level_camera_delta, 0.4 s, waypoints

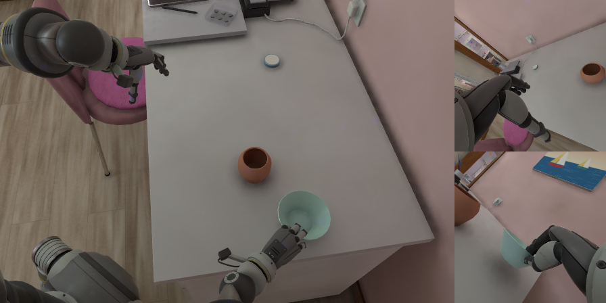R 143 820 283, 48 74 46, 54 -67 51, 0, tips 9 35 103, 18 42 105, 6 45 105, -10 51 102, -23 40 92. L -171 579 527, 0 100 0, -59 0 -80, 81, tips 13 10 103, 18 -89 104, 3 -90 105, -11 -90 102, -24 -88 86. Camera 898, -1 85 53, 100 1 0

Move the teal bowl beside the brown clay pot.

R499496500500500500501t511536476i497475486m498487493r500496499l500500500 L500500500
